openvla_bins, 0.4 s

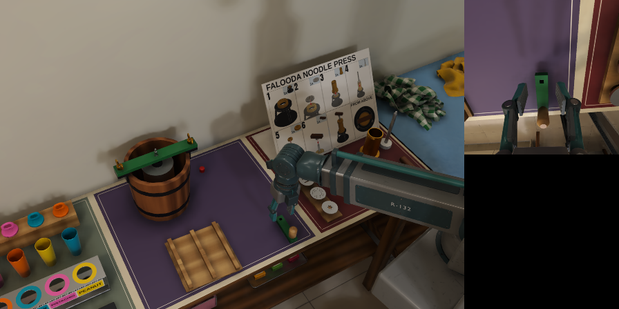R 147 171 1462, -1 68 73, 90 -30 30, 46. Base. Camera 1234, 1 -68 -73

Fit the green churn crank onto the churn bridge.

128 136 137 128 128 128 123 128 128 128
